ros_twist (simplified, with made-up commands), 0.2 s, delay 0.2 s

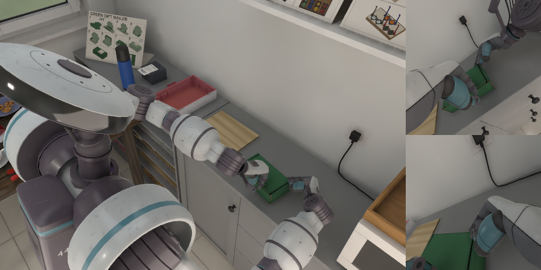R 759 -74 847, -2 87 -49, 98 -9 -19, 0, tips 30 54 100, 26 60 154, 9 54 93. L 607 -16 880, 6 0 -100, -100 7 -6, 18, tips 25 -45 153, 29 -68 154, 5 -100 154. Base. Camera -77 -515 1958, 46 56 -69, 77 -64 -1

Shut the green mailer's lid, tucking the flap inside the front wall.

right_twist: {linear: {x: 0.000, y: 0.000, z: 0.000}, angular: {x: 0.00, y: 0.00, z: 0.00}}
right_gripper: {position: 0.000}
right_thumb: {thumb_x: 0.000, thumb_y: 0.000, thumb_z: 0.000}
right_index: {index_x: 0.000, index_y: 0.000, index_z: 0.000}
right_middle: {middle_x: 0.000, middle_y: 0.000, middle_z: 0.000}
left_twist: {linear: {x: -0.004, y: 0.011, z: -0.004}, angular: {x: -0.02, y: 0.15, z: -0.02}}
left_gripper: {position: 0.029}
left_thumb: {thumb_x: 0.000, thumb_y: 0.000, thumb_z: 0.000}
left_index: {index_x: 0.000, index_y: 0.000, index_z: 0.000}
left_middle: {middle_x: -0.012, middle_y: -0.045, middle_z: -0.003}
cmd_vel: {linear: {x: 0.000, y: 0.000}, angular: {z: 0.00}}
